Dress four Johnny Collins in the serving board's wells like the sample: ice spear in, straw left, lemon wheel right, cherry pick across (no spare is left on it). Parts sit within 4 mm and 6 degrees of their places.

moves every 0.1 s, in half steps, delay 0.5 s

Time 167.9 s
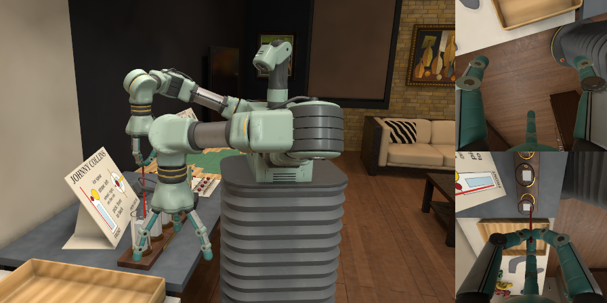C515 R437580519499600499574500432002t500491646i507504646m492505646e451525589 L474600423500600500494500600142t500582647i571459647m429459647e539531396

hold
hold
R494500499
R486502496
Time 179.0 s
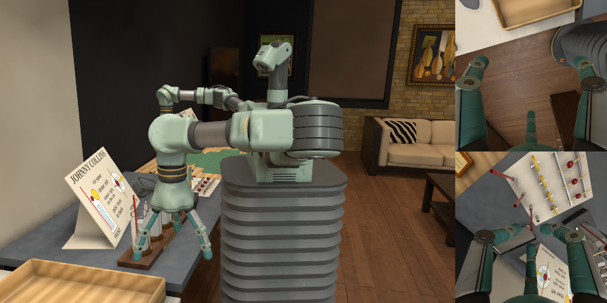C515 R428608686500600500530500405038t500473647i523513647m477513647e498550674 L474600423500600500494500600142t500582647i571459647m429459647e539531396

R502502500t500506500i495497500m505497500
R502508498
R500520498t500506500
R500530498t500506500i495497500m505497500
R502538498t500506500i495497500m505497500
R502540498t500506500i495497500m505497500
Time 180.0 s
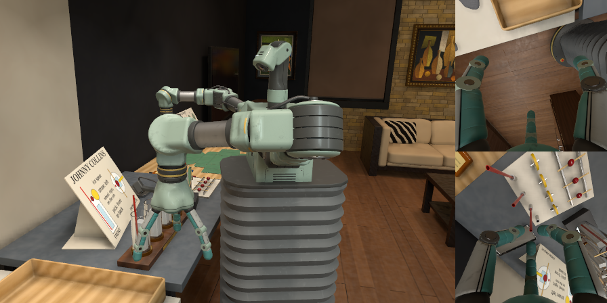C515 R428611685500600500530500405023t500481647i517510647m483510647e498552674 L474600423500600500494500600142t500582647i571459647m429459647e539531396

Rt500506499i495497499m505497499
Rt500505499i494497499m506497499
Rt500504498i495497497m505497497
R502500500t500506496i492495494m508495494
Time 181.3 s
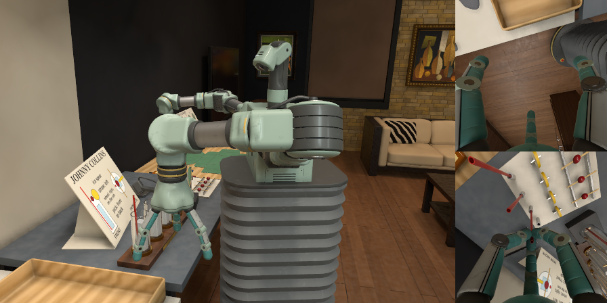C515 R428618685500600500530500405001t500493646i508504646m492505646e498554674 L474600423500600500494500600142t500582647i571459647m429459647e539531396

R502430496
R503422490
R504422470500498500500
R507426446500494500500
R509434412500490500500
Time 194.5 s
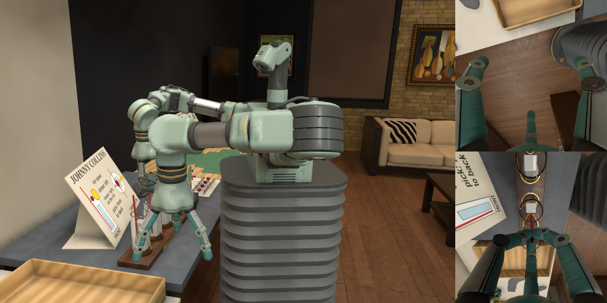C515 R436608539502600502574500433002t500493646i508505647m492505647e446545607 L474600423500600500494500600142t500582647i571459647m429459647e539531396

R501514494508500501500
R501516494
R501514496504500501500
R502512500
hold
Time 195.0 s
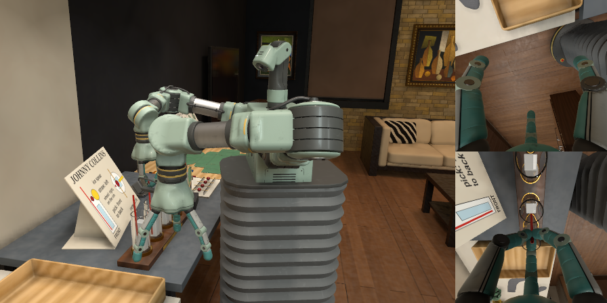C515 R436609539502600503574500433002t500493646i508505647m492505647e446545606 L474600423500600500494500600142t500582647i571459647m429459647e539531396

hold
hold
hold
R500504502
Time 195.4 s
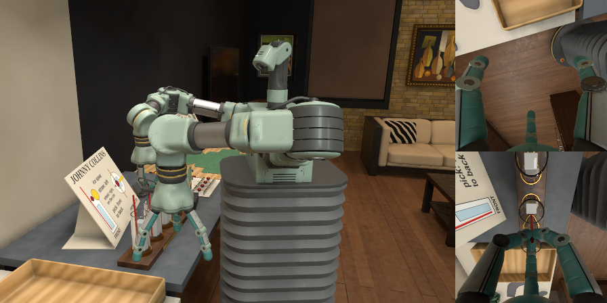C515 R435611538502600506574502433002t500493646i508505647m492505647e446546604 L474600423500600500494500600142t500582647i571459647m429459647e539531396

hold
hold
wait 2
R502498502
hold
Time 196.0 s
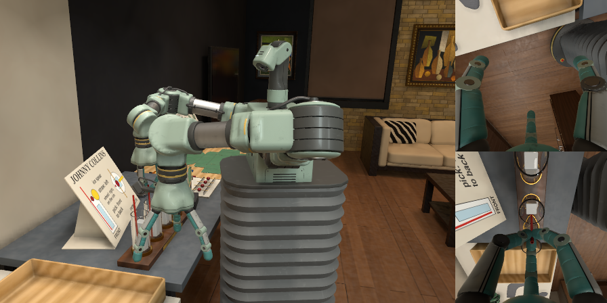C515 R435612538502600506574503433001t500493646i508505646m492505646e445546603 L474600423500600500494500600142t500582647i571459647m429459647e539531396

hold
hold
R502498502
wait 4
R504502502t500502499i496498498m504498498
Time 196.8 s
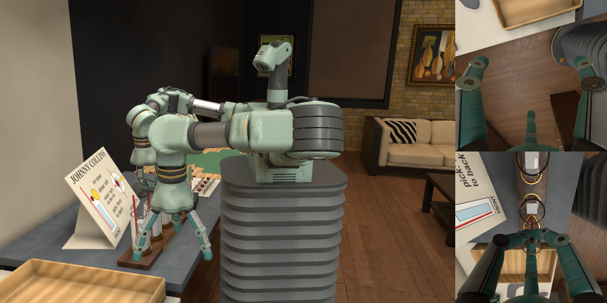C515 R435611537502600506574503433002t500493647i508505646m492505646e445546603 L474600423500600500494500600142t500582647i571459647m429459647e539531396

R503504504t500499500i499500500m501500500
Rt500498500i501501500m499501500
Rt500497500i502502500m497501500
R502498502t500496500i503502500m496502500
R502488502t500491500i507504500m493504500
R502472502t500484500i514507500m487508500
R504456502t500486500m489506500
R504444502t500490500
R504436502t500496500
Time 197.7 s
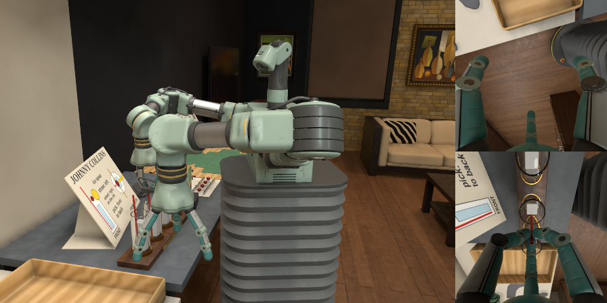C515 R435612538502600506574503433007t500490647i510506647m489506647e445546604 L474600423500600500494500600142t500582647i571459647m429459647e539531396

R502442502i501501500
R502452502
R502470502
R502482502
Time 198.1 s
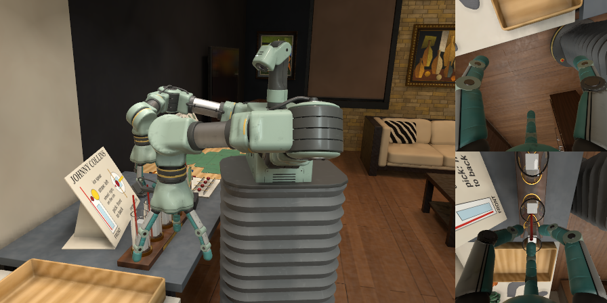C515 R435608538502600506574503433035t500474647i522513647m478513647e446543604 L474600423500600500494500600142t500582647i571459647m429459647e539531396

hold
hold
hold
hold
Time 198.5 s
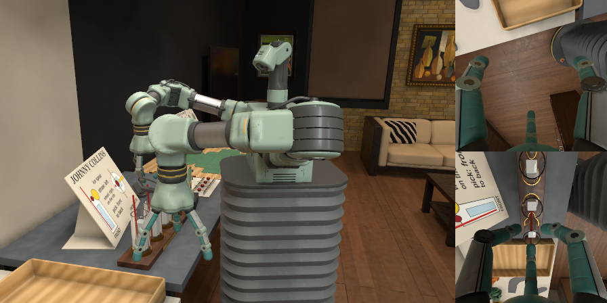C515 R435600538502600506574503433038t500473647i523513647m477513647e447538604 L474600423500600500494500600142t500582647i571459647m429459647e539531396

B501498495
B503493482
B505485463
B507477446
B509473436
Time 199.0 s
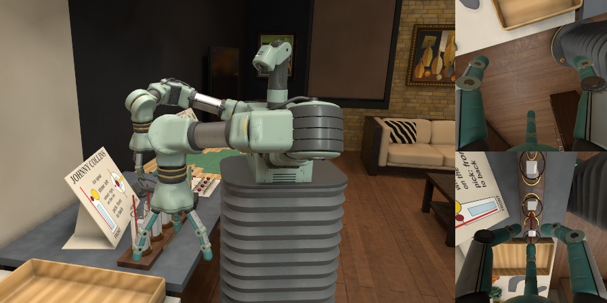C515 R435599538502600506574503433038t500473647i523513647m477513647e447537603 L474600423500600500494500600142t500582647i571459647m429459647e539531396

B510472434
B509475440
B506480454
B504489473
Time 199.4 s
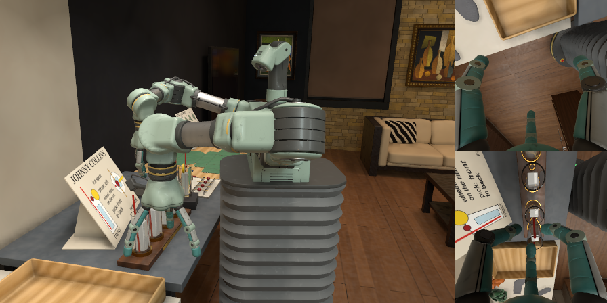C515 R434599551502600507568503427038t500473647i523514647m477513647e452537617 L463600433500600500503500600142t500582647i571459647m429459647e525531403

hold
hold
hold
hold
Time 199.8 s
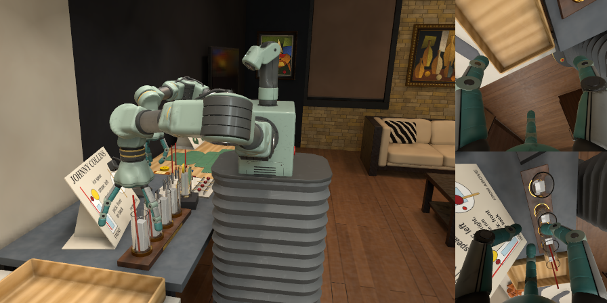C515 R433600583504600505555502416038t500473647i523514647m477513647e462537641 L443600462501600499519501598142t500582647i571459647m429459647e500531418

hold
hold
hold
hold
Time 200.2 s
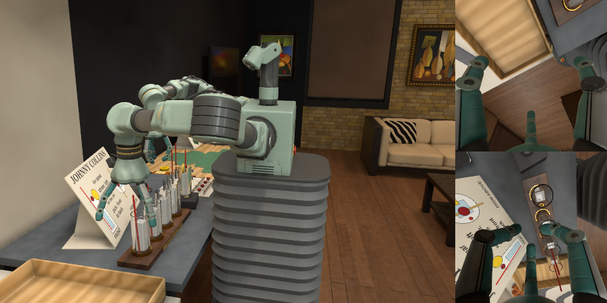C515 R434599583503600506554503416038t500473647i523514647m477513647e463537643 L442600462500600500521500598142t500582647i571459647m429459647e497531420

hold
hold
hold
hold
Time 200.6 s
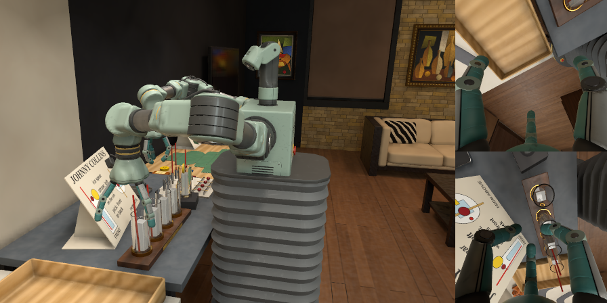C515 R434599584503600505553502415038t500473647i523514647m477513647e464537644 L442600463500600499521500598142t500582647i571459647m429459647e497531420

hold
hold
R502496514
R502494531500502500500
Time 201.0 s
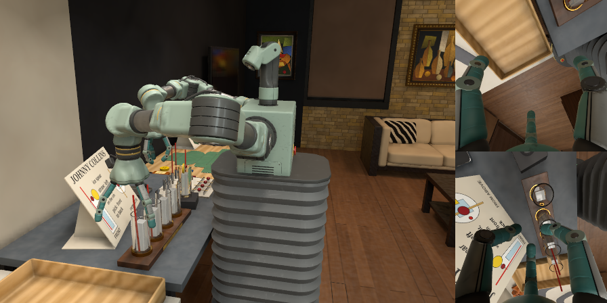C515 R434599583503600505554503416038t500473647i523514647m477513647e463537644 L442600462500600500521500598142t500582647i571459647m429459647e497531420

R502490565500504502500
R500486597498506502500
R500484625498508502500
R498484641498510502500
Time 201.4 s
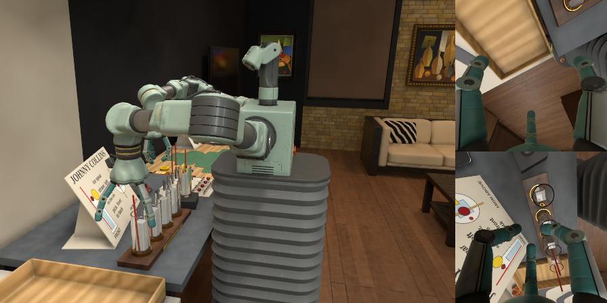C515 R434599584503600505554503416038t500473647i523514647m477513647e464537644 L442600463500600500521500598142t500582647i571459647m429459647e497531420

R499488647498510502500
R499490649498510502500
R499494651498510500500
R499496651500510500500
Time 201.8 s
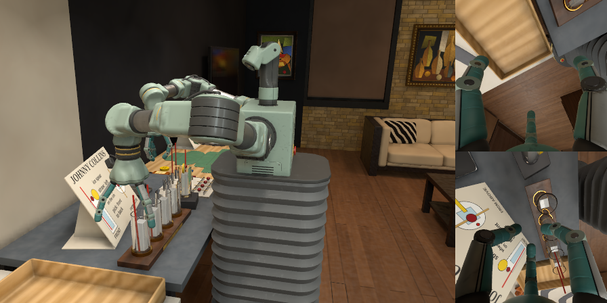C515 R434598595503600505551503414038t500473647i523514647m477513647e468537653 L442600462500600500521500598142t500582647i571459647m429459647e497531420

R499500653500510502500
R501504653500508502500
R501506653498508502500
R501510653498508502500
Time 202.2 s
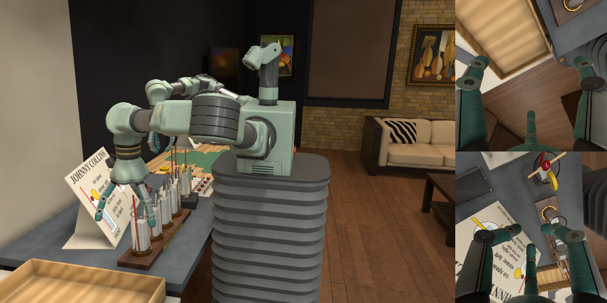C515 R433597617502600503547502412038t500473647i523514647m477513647e479537668 L442600463500600500521500598142t500582647i571459647m429459647e497531420

R499512651500510502500
R499516651500510502500
R499518651500510502500
R499522651500510502500
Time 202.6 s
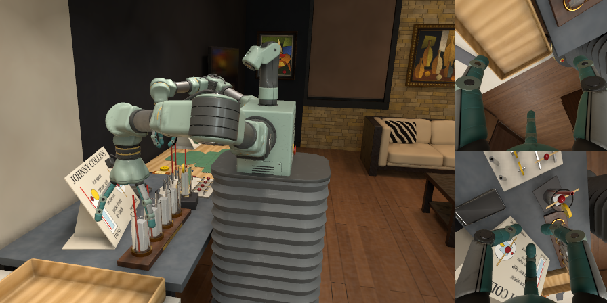C515 R433597639502600502543501410038t500473647i523514647m477513647e490538678 L442600463500600500521500598142t500582647i571459647m429459647e497531420

R499524649500510502500
R499528647500510502500
R500528643500510502500
R499530633500508502500
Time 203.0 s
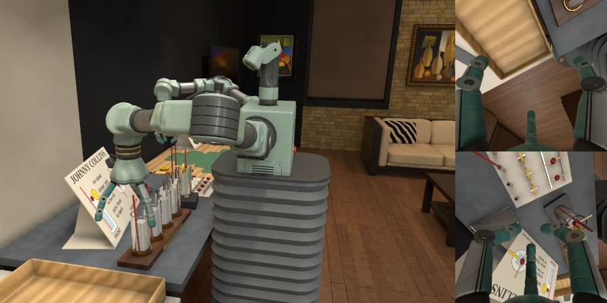C515 R432599662501600501538500408038t500473647i523514647m477513647e498541685 L442600463500600500521500598142t500582647i571459647m429459647e497531420

R501524607500506502500
R502518579500504502500
R502510547
hold
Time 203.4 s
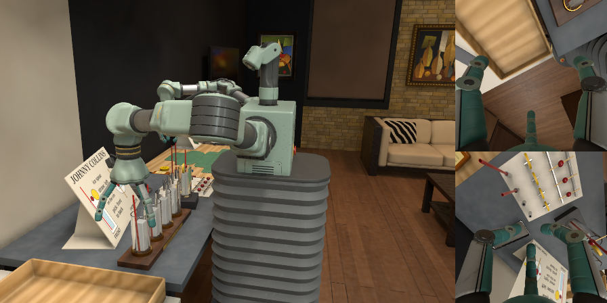C515 R431603684501600500533500406038t500473647i523514647m477513647e502544688 L442600463500600500521500598142t500582647i571459647m429459647e497531420

hold
hold
hold
hold
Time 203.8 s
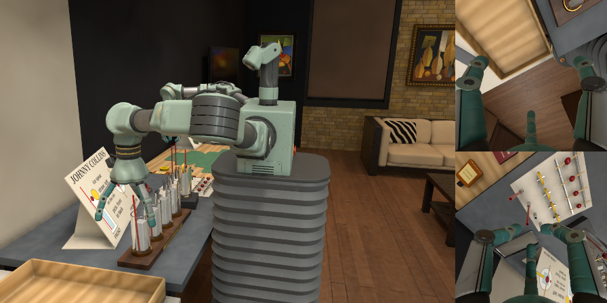C515 R431607698500600499531499405038t500473647i523514647m477513647e501547688 L442600463500600500521500598142t500582647i571459647m429459647e497531420

hold
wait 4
R502496498
hold
hold
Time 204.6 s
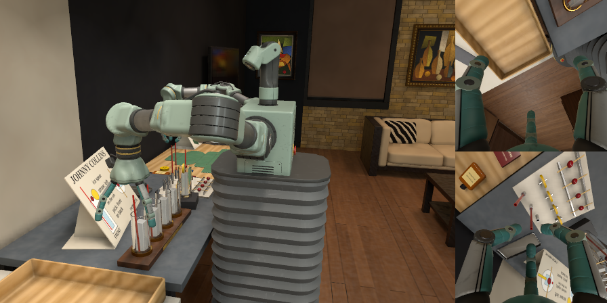C515 R431607699500600500531500405038t500473647i523514647m477513647e501547688 L442600463500600500521500598142t500582647i571459647m429459647e497531420

R502502498t500505500i496497500m505498500
R502510496500502500500
R502522496t500505500i496498500m505497500
R502534496t500505500i495498500m505497500
R502542498t500505500i496498500m504497500
R502544498t500505500i496497500m505497500
R502538500t500505500i496497500m505497500
R502530500t500505500i496497500m505497500
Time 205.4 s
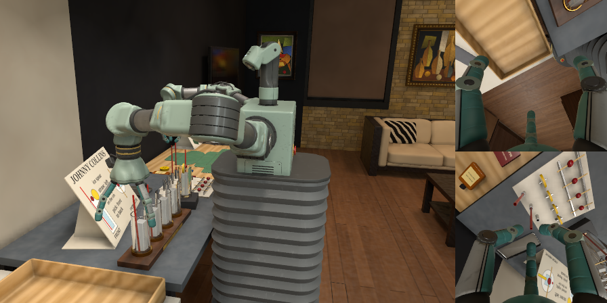C515 R431609699500600500530500405029t500478647i520511647m481511647e501547688 L442600463500600500521500598142t500582647i571459647m429459647e497531420

Rt500505500i495498500m505497500
Rt500505500i495498500m505497500
Rt500505500i495498500m505497500
Rt500505500i495497500m505497500
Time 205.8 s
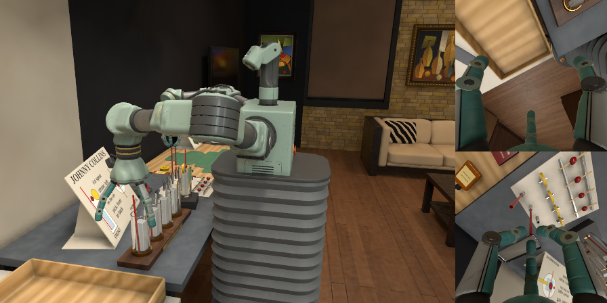C515 R431615699500600500530500405018t500483647i515509647m486508647e501551688 L442600463500600500521500598142t500582647i571459647m429459647e497531420

Rt500505500i495497500m505497500
Rt500502499i497498498m503498498
Rt500505497i493496495m507496495
Rt500506496i492495494m508495494
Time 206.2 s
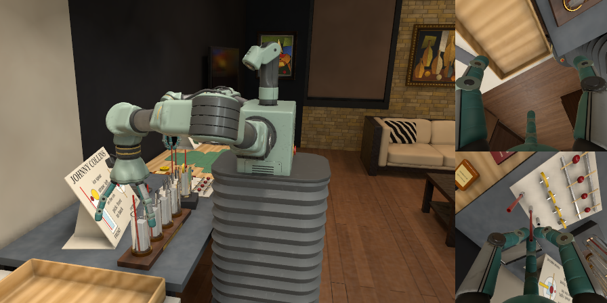C515 R431618699500600500530500405006t500490647i510506647m491505647e501552688 L442600463500600500521500598142t500582647i571459647m429459647e497531420

Rm508496495
Rt500505497i493496496
R504496499
R504488499
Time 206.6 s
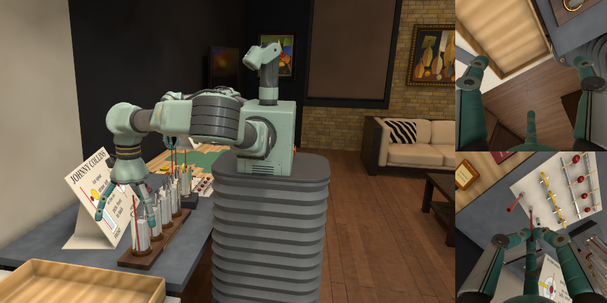C515 R431617699500600500530500405003t500491647i509505647m493504647e501552688 L442600463500600500521500598142t500582647i571459647m429459647e497531420

R504478499
R502460498
R502442498
R502428496
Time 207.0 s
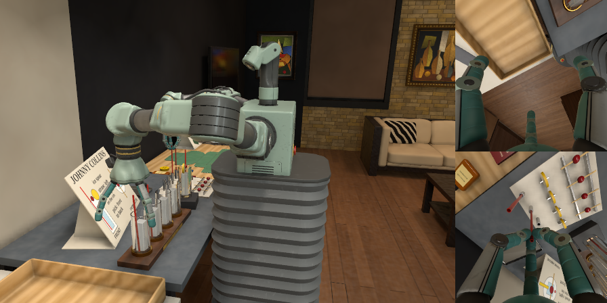C515 R431618699500600500530500405002t500492646i509505647m493504647e501552688 L442600463500600500521500598142t500582647i571459647m429459647e497531420

R503418488
R506418467500496500500
R508418440500494500500
R510420408500490500500
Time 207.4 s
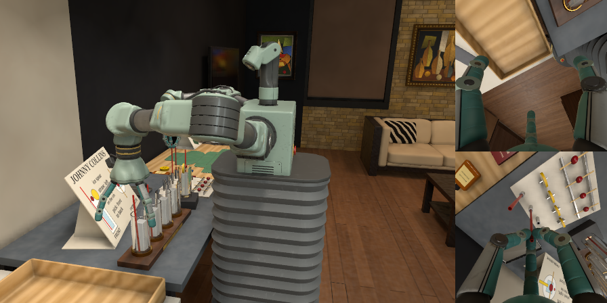C515 R431613699500600500530500405002t500491646i509505647m493504647e501550688 L442600463500600500521500598142t500582647i571459647m429459647e497531420

R513422385500486500500
R515424367500484500500
R516424359500484498500
R516426357500484498500e483446472
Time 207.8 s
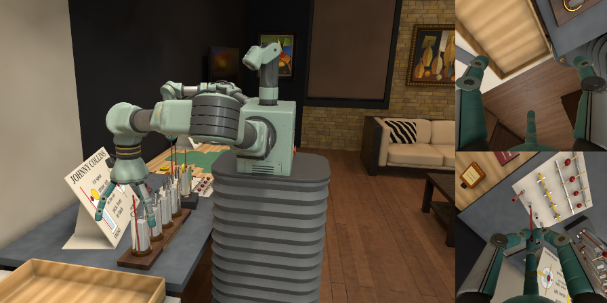C515 R431602695500600500531500405002t500491646i509505647m493504647e502544688 L442600463500600500521500598142t500582647i571459647m429459647e497531420

R514426357500484498500e476448467
R516426357500484500500t500504498i495496497m506498497
R516426357500484500500m505498497
R516426357498484500500
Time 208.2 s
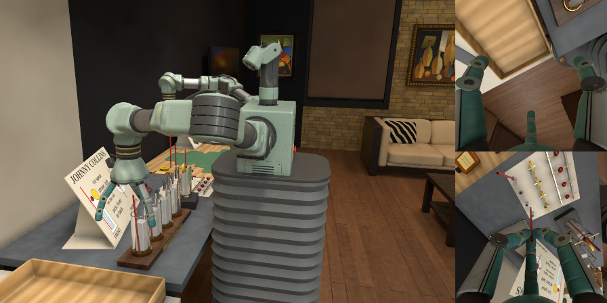C515 R433591677500600500538500407002t500491646i509505647m493503647e503537686 L442600463500600500521500598142t500582647i571459647m429459647e497531420

R516428357498484500500
R516438357498484500500
R517452353500482500500
R517474351500482500500
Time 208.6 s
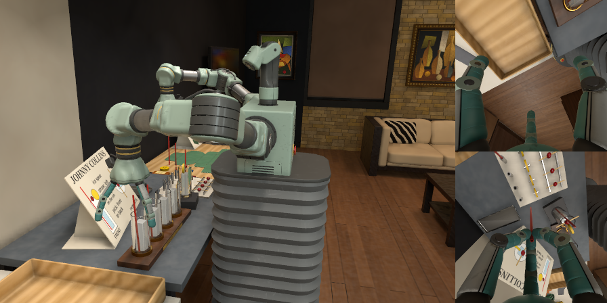C515 R434580656500600501545501411002t500491646i509505647m493504647e499530681 L442600463500600500521500598142t500582647i571459647m429459647e497531420

R517492347500482500500
R516506345498482500500
R516512343498482500500
R518514343498482500500
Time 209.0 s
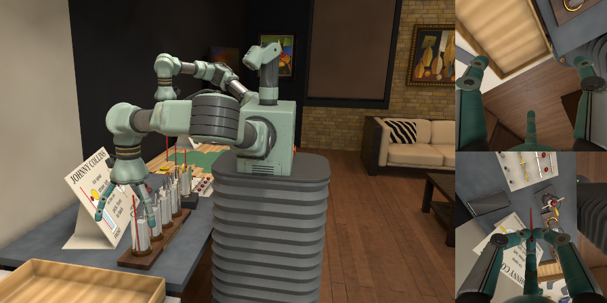C515 R436570634500600501553501415002t500491646i509505647m493504647e493523674 L442600463500600500521500598142t500582647i571459647m429459647e497531420

R518516343498482500500
R518516343498482500500i494496496
R518518343498482500500
R517518349498484500500t500505498m506497497
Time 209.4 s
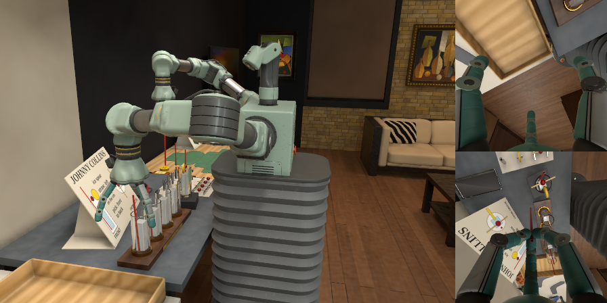C515 R438570611500600501560501420002t500491646i509505647m493504647e483521663 L442600462500600500521500598142t500582647i571459647m429459647e497531420

R516516357498484500500
R515514383500486500500
R511508413
R509504449t500505497i493495496
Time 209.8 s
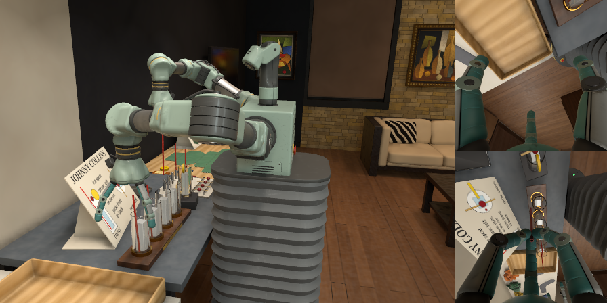C515 R440573587500600501568501426002t500491646i509505646m493504647e473521648 L442600462500600500521500598142t500582647i571459647m429459647e497531420

Rm507497496
R505500493
hold
R504498501
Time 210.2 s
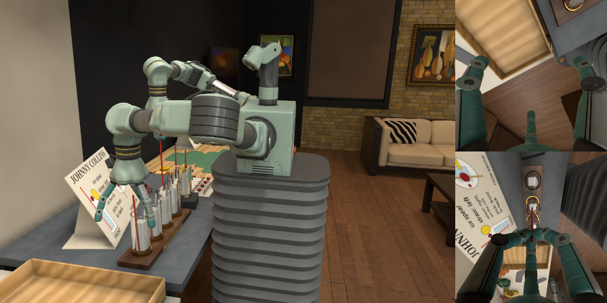C515 R441575567500600501573501432002t500492647i509505646m493504647e466522633 L442600462500600500521500598142t500582647i571459647m429459647e497531420

hold
R504498501498498500500
R504502502
R503510506
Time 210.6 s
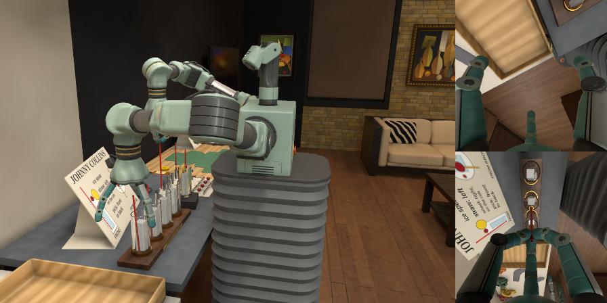C515 R441576564500600501573501432002t500492646i509505646m493504646e465522630 L442600463500600500521500598142t500582647i571459647m429459647e497531420

R503524506496500501500
R502534502
R501538496496500501500
R501532492496500501500
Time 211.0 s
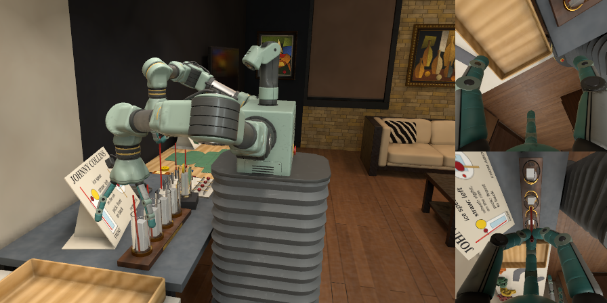C515 R441576564500600500574500433002t500492646i509505646m493504646e465522630 L442600462500600500521500598142t500582647i571459647m429459647e497531420

R501528490
R501524490496500501500
R503522494
R502522498
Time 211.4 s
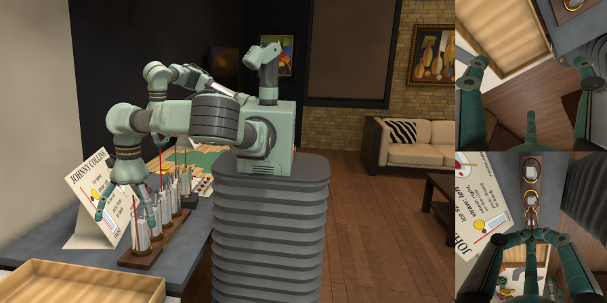C515 R441580564500600499574499433002t500492646i509505646m493504646e464525632 L442600463500600500521500598142t500582647i571459647m429459647e497531420

R504518501
R504514502
hold
hold
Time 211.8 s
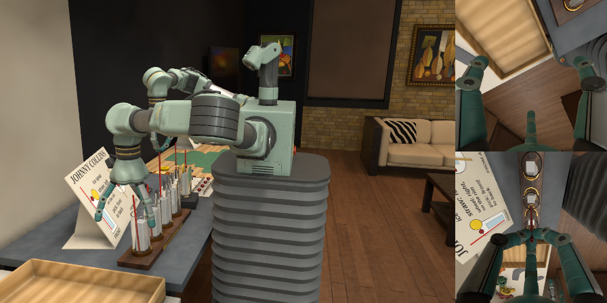C515 R441584562499600497574498433002t500492646i509505646m493504646e462529632 L442600462500600500521500598142t500582647i571459647m429459647e497531420

hold
hold
hold
hold
